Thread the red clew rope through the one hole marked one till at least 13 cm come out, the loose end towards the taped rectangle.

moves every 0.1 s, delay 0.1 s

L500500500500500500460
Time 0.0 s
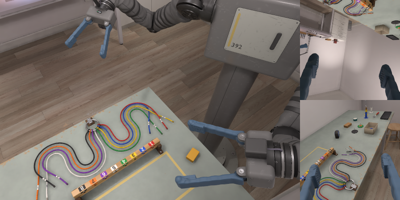C552 R445624399465539415407497537124e508657498 L521612300410535525472497404124e609654327

L500502502502499499460
L499506505504499497460
L499514513509497493500
L498522522515495488460
L497530531521492484460e510513507
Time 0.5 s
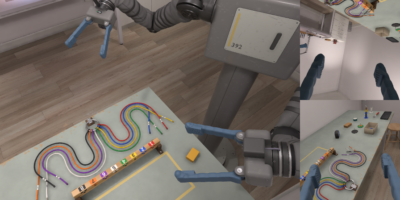C552 R445624399465539415407497537124e508657498 L521614302411538526474504404085e610655328

L496536538525490481460e510515509
L495539542526488480460e509515510
L495539545526487479460e510514509
L495539546526486478500e509512508
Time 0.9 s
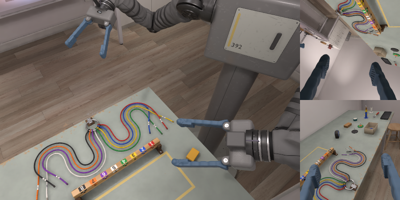C552 R445624399465539415407497537124e508657498 L520626314417548527489534407084e613660331

L495539547526485478460e508510507
L496538548525484478460e506509507
L496538548524483478470e504508507
L496537548523482478500e502506507
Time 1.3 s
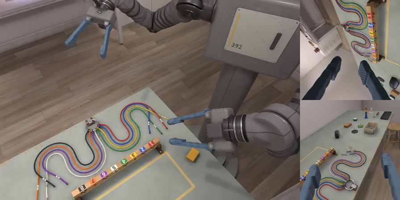C552 R445624399465539415407497537124e508657498 L518638329425560528516558421016e616664334

L495537548522481478500e499505507
L496537547521480477500e497504508
L496537547520480477500
L496536545520479478500
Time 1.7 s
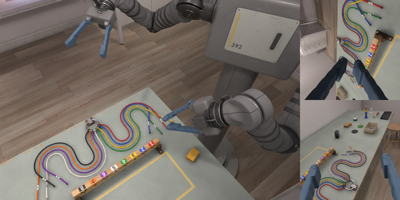C552 R445624399465539415407497537124e508657498 L516651345435570529547567443014e615666337

L496536544519478478500
L496536542518477478500e490502510
L497536540516476477500e488501511
L497536537515475477500
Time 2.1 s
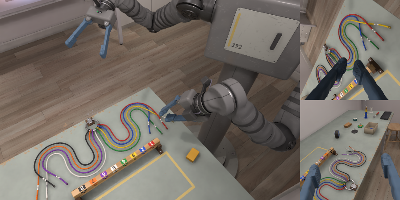C552 R445624399465539415407497537124e508657498 L515662359446579530574561473014e612666340

L498535534514475477500
L498535531513474478500
L498535528512474478500e487499511
L499535524511473478500e487499512
